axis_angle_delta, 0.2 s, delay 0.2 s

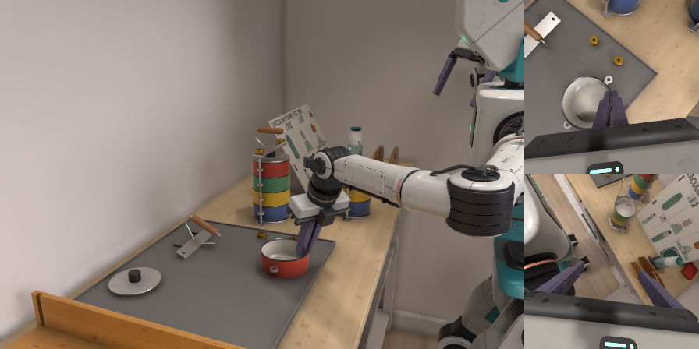R 198 -265 1198, 34 20 -92, 78 -61 15, 128. L 480 317 902, 32 -25 -91, -62 -78 0, 6. Base. Camera 179 1194 1376, 40 -87 -30, -91 -41 -2

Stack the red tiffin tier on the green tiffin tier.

right position: 0.0 0.0 0.0
left position: 0.0 -0.1 2.5; gripper: 0.0
